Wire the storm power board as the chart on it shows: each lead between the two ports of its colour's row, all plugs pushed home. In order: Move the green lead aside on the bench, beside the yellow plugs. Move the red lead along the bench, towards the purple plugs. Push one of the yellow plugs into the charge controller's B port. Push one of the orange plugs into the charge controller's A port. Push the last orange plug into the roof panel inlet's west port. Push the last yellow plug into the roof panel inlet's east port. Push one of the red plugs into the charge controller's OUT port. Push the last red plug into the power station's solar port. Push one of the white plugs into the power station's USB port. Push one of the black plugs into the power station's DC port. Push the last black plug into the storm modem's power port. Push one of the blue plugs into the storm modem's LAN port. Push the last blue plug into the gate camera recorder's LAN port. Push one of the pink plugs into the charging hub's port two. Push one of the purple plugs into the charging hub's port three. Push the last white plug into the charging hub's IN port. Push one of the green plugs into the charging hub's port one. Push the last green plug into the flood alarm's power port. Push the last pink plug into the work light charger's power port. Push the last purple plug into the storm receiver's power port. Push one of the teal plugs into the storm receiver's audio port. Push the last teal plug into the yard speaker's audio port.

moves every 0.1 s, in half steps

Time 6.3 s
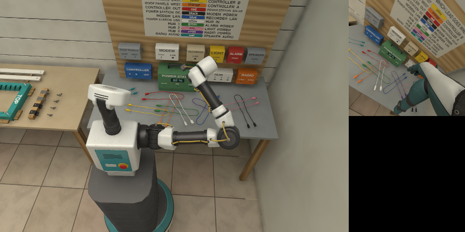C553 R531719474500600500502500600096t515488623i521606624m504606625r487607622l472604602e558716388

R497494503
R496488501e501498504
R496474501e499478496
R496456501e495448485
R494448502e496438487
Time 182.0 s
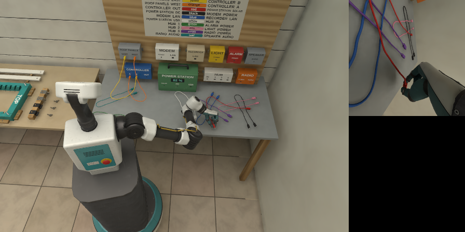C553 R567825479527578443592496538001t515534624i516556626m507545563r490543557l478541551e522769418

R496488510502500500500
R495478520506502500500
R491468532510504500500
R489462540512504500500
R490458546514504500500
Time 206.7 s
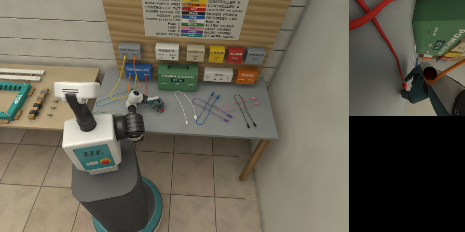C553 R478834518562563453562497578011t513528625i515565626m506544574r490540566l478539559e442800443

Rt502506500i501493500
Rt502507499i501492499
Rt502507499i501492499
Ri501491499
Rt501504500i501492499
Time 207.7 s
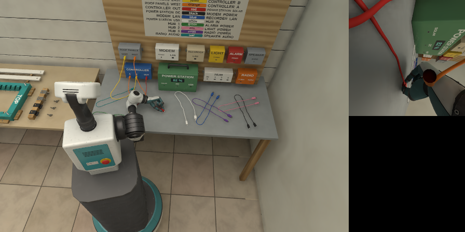C553 R478834518562563453562497578000t514537624i516558626m506544571r490540563l479539557e442800443

Ri503481493m500500497r500500497l500500498
Rm500500497l500500498
Rm500500497r500500497l500501498
hold
Rm500500497r500501497l500501498
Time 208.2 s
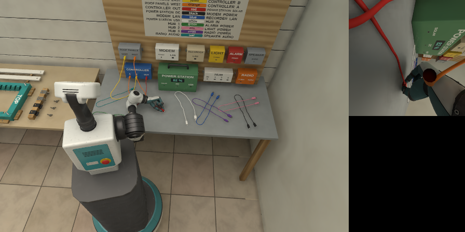C553 R478834518562563453562496578000t514537623i516558626m507544567r490540559l479540554e442800443

R498494494
R498486494
R502476494m500500497r500501498l500501498
R506470492t502511497i502487495
R512464488t501506498i501491497m500501498r500501499
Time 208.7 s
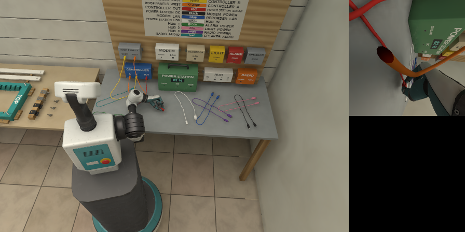C553 R478831517562563453562497578000t514536624i516558626m507544563r490541557l478542551e443800442

R516464485r499502499
R512474488t501508498i501492497
Rm500500501r500501500
hold
hold
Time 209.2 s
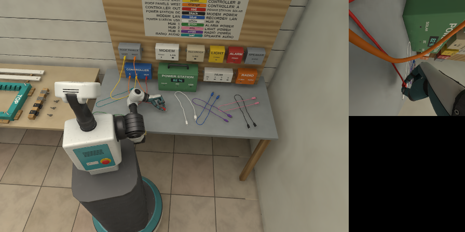C553 R481826515562563453562497578001t514535624i516558626m507545564r490543556l478542551e444801440

R500474508498488502500
R505454516498474506500
R509450524498460510500
R509464526498450512500
R509470532500442510500t502509497i502491497
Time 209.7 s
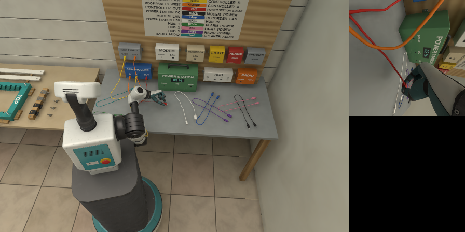C553 R483818521569567471536502593001t514535624i516558626m507545564r490543556l478542551e447803437

R509474532500440508500t502511497i502489497
R507474532500438506500t502512496i502488496m500500499
R505474530502436506500t502514495i502486495
R503474528504436504500t502515495i503484494
R501476526504438502500t502517494i503482493
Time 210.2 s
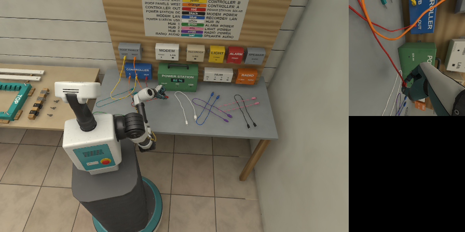C553 R485813530571570507488502599000t515536624i517558626m507545563r490543556l478542551e460805430

R499478526502438500500
R497482524502436498500t502516494
R495488522502436496500
R493496520502436496500
R493504518500436498500
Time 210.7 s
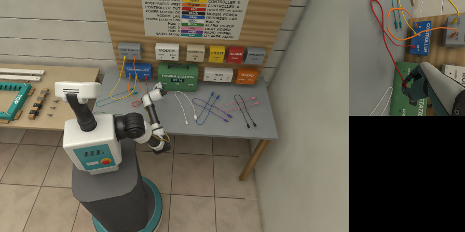C553 R483810538558568544438502578000t514537624i517558626m507545563r490543556l478542551e481801426

R492512514498436498500
R492518510500436498500
R494522508502438500500
R496526502504442500500
R500524504506446502500
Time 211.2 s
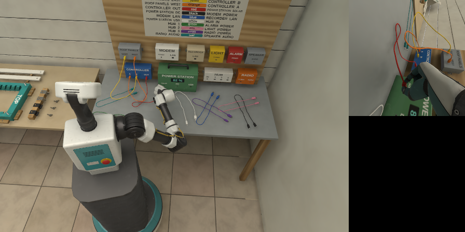C553 R480815542525566571405503531000t514537624i517558626m507545563r490543556l478542551e503789424

R507526520508458502500
R509522542508472502500
R506520556504484502500t503514495i502485494
R498512554502492502500t503515495i502483494
R495506534t503516494i502482493
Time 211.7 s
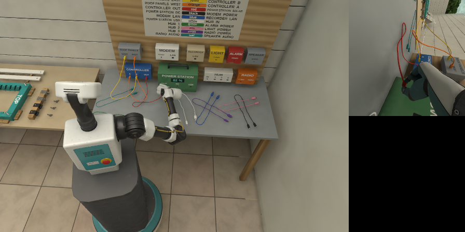C553 R481820552511562577401500514000t515536624i516558626m507545563r490543556l478542551e502787434

Rt502514495i502485494
Rt502509498i502490497r499500499
Rt502507498i502492497
Ri501492497
Rm500500501r500500501
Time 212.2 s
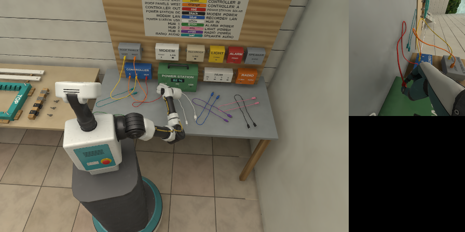C553 R481820554510562577401500513001t516536624i516558626m507545563r489543556l478542551e500787435

hold
hold
R500496510494490500500
R503494518492480500500
R501492520494484500500t500509497i501491497
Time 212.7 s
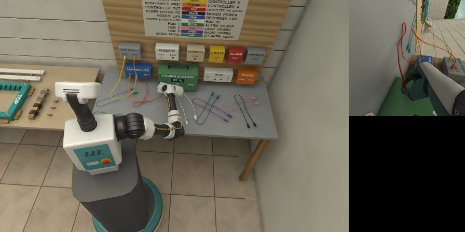C553 R481820555506565576400500507001t516536624i516558626m507545564r490543557l478542551e499786440

R498496510t500508498i501491498
R498496504
R500496502500500500500t500507498
R498496504
R498496506
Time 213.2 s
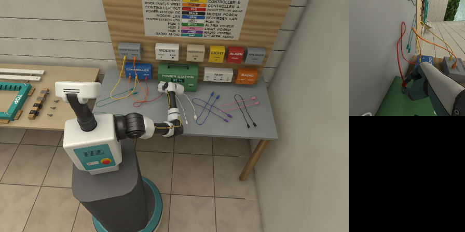C553 R481820558503565575400500504001t515536624i516558626m507545564r490543557l478542551e498785443

R498494506500498500500
R500496508500496500500
R502496508500494500500
R500496510t501509497i502490496
R500496508500498500500t500511496i502488495r500500499
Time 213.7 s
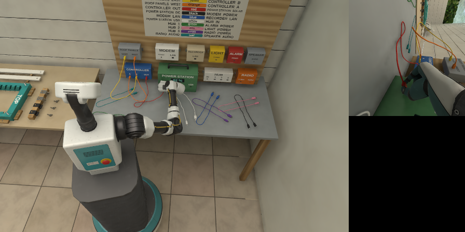C553 R481820559501566575400500501001t516536624i516558626m507545564r490543557l478542551e497784446

Rt500513496i502486495m500500499
R500496504t499514495i502485495
Rt500516494i503483494
Ri503482493
R500496504t501524490i505474488
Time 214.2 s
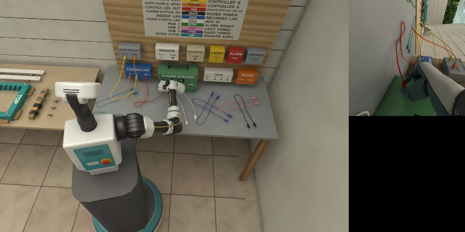C553 R481820560500566575400500501000t516537624i516558626m507545563r490543556l478542551e496784447

R500496508500498500500t502529486i506469484
R502494512t502530486i506468484
R500494514500498500500
R501496518i506468483
R501496520500498498500
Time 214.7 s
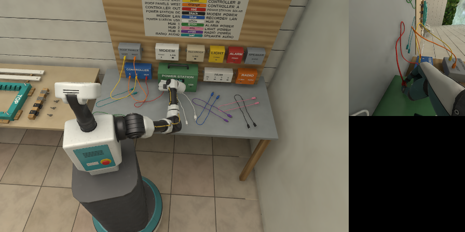C553 R481820561499567575400499499000t516537623i516558626m507545563r490543556l478542551e496783449

R501496522
hold
hold
R498500502500500500500
hold
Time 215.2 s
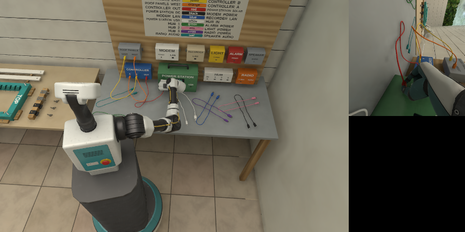C553 R481820561498567574400500498000t516537623i516558626m507545563r490543556l478542551e495782450

hold
Rt504529486r500501500
hold
R498498500500500500500
hold
R498498500
